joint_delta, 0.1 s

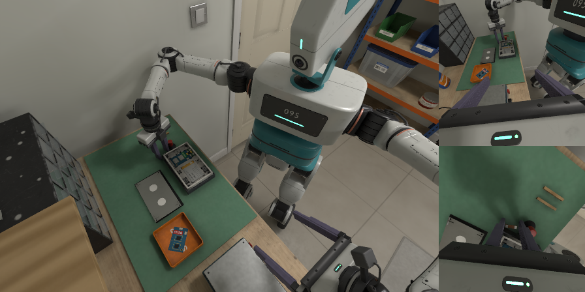R joints 79 86 -78 115 -90 91 -62, 364 -423 903, 0 0 -100, -100 -1 0, 39. L joints 117 39 -120 71 -11 84 -91, 481 115 1099, -29 -76 -58, -94 35 0, 128. Torso joints 335. Base. Camera 680 64 1648, -51 -32 -80, -53 85 0

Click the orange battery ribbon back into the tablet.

R498501498501498496500493 L500499500499500500500500 B500500500
